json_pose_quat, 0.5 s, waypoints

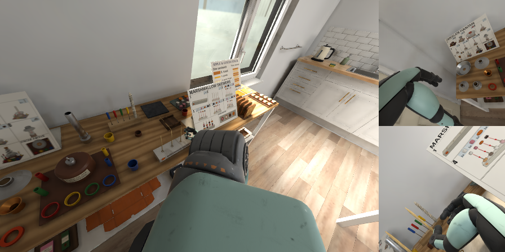R 193 -542 100, 89 43 17, 43 -90 3, 7, tips 15 26 90, 15 53 92, 5 36 62. L 415 146 519, 0 0 -100, -100 0 0, 81, tips 13 10 103, 18 -89 104, 3 -90 105. Base. Head -73 42. Camera 69 -80 617, 15 -71 -69, -95 -30 10
{"right": {"position": [0.193, -0.542, 0.100], "rotation": [0.160, -0.624, -0.153, -0.749], "gripper": 0.007, "thumb": [0.015, 0.026, 0.090], "index": [0.015, 0.053, 0.092], "middle": [0.005, 0.036, 0.062]}, "left": {"position": [0.415, 0.146, 0.519], "rotation": [0.001, -0.708, 0.707, 0.000], "gripper": 0.081, "thumb": [0.013, 0.010, 0.103], "index": [0.018, -0.089, 0.104], "middle": [0.003, -0.090, 0.105]}, "base": [0.000, 0.000, 0.000], "head": [-1.268, 0.737]}

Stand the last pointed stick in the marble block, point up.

{"right": {"position": [0.243, -0.607, 0.240], "rotation": [0.120, -0.789, -0.025, -0.602], "middle": [0.005, 0.037, 0.062]}, "left": {"position": [0.413, 0.145, 0.519]}}
